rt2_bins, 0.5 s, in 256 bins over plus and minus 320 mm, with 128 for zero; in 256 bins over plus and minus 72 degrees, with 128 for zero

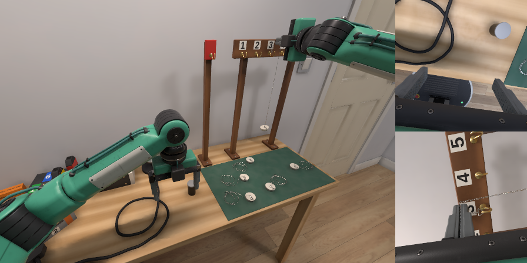R 672 -537 513, 98 -20 -3, -3 0 -100, 1. L 492 -97 132, 0 0 -100, 0 -100 0, 110. Camera 140 -34 529, 82 -30 -49, -34 -94 0

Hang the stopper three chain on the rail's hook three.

0 123 128 128 128 128 128 255 128 128 128 128 128 128 0
